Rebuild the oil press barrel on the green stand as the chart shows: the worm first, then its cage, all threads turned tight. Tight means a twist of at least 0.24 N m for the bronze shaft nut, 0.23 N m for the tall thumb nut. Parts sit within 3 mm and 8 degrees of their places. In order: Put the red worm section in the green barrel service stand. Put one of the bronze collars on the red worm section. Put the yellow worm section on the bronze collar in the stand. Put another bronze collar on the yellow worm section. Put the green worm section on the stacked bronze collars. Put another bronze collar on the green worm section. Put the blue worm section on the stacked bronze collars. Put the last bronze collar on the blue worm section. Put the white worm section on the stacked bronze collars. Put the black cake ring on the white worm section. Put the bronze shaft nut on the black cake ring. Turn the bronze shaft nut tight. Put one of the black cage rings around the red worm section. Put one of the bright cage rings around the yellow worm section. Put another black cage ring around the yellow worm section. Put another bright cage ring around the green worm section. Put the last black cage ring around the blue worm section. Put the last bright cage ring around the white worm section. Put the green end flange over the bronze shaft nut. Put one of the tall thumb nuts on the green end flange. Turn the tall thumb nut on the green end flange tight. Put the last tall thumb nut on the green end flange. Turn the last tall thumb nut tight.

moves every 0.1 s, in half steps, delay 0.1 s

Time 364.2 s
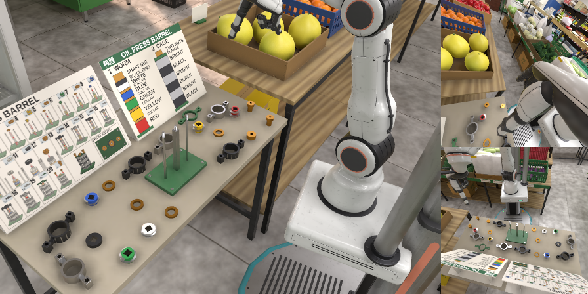C542 R538648552496599513596500530099t521484675i522647677m509562605r486557594l470556585e585586457

R500500500
hold
hold
hold
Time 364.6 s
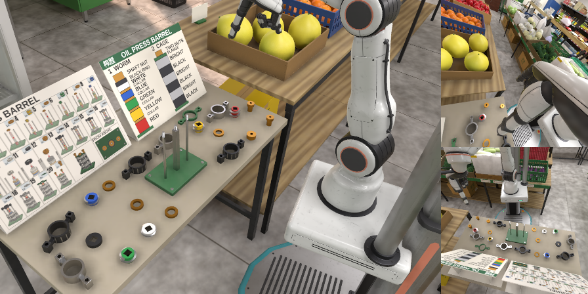C542 R538648552496599513596500530099t521484675i522647677m509562605r486557594l470556585e584586457

hold
B500503500
B502511500
B505523500
B508536500
B510547499
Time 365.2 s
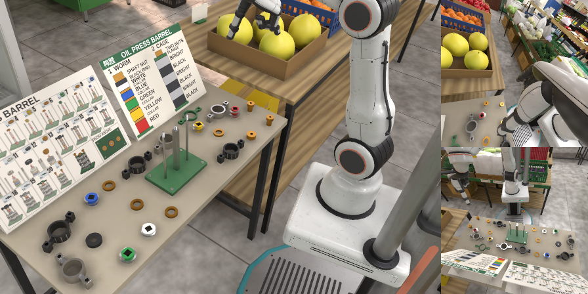C542 R534648547496599512596500530099t521484675i522647677m509562605r486557594l470556585e579586450

B512555499
B513559500
B513561500
B512560499
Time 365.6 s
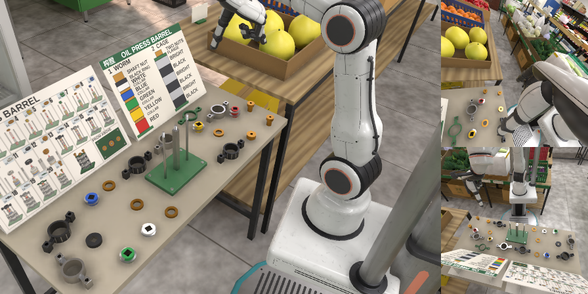C542 R519648527496599513596500529099t521484675i522647677m509562605r486557594l470556585e563586429

B512555499
B510548500
B508539500
B506528500
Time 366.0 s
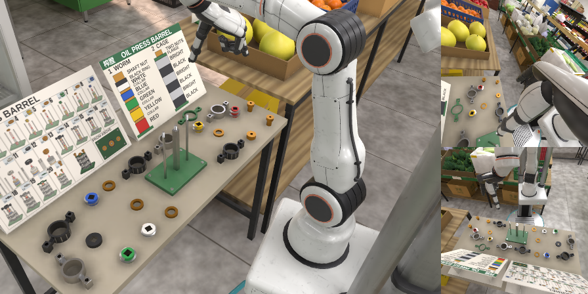C542 R505648509497599513596499529099t521484675i522647677m509562605r486557594l470556585e551586412

B503514500
hold
hold
hold
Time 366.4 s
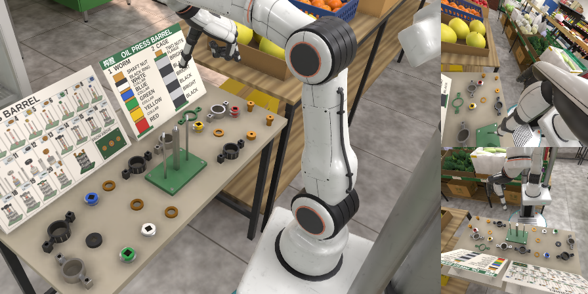C542 R502648505497599513596499529099t521484675i522647677m509562605r486557594l470556585e549586409

hold
hold
hold
hold
hold
